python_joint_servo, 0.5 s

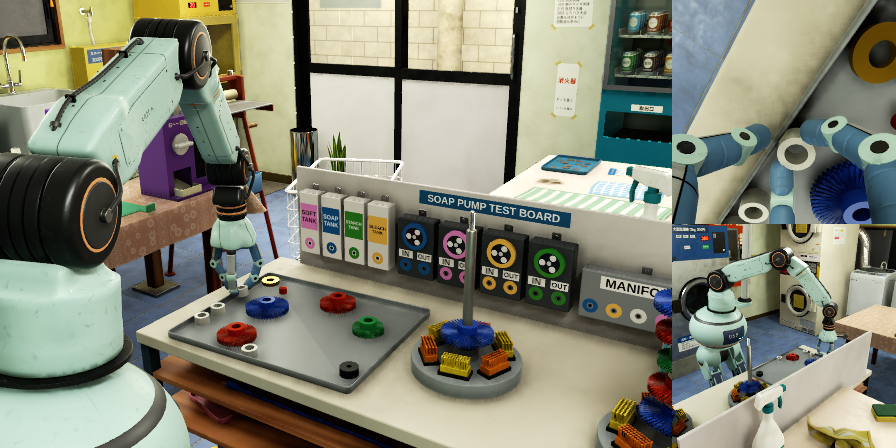R joints -24 58 75 -4 41 114, 530 253 779, 0 0 -100, 7 -100 0, 26, tips 0 -19 145, 20 10 147, -19 9 146. Torso joints 290. Base. Camera -434 -653 1359, 78 53 -33, 56 -83 -2
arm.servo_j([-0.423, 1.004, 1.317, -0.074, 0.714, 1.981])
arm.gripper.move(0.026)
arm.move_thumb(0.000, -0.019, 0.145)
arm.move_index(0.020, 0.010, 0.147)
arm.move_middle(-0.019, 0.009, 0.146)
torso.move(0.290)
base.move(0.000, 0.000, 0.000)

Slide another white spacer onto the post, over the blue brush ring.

arm.servo_j([-0.359, 0.809, 1.450, -0.052, 0.776, 1.889])
arm.gripper.move(0.011)
arm.move_index(0.013, 0.008, 0.145)
arm.move_middle(-0.012, 0.007, 0.144)
